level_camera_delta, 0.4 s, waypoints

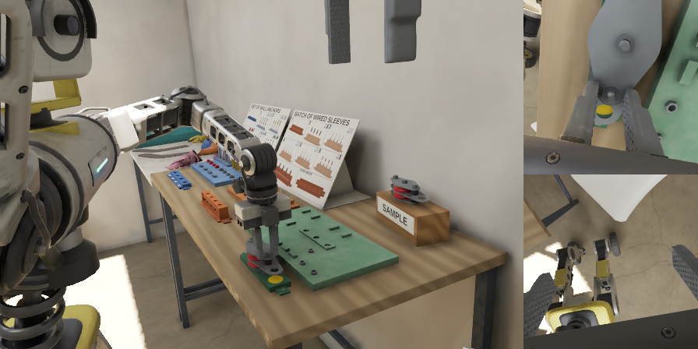R 89 -2 362, 0 100 0, 18 0 -98, 110. L -24 404 807, 0 100 1, 92 0 40, 24. Base. Camera 1308, -2 27 96, 100 9 0

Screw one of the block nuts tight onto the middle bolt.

R500500500 L504487501500487500499 B500500500
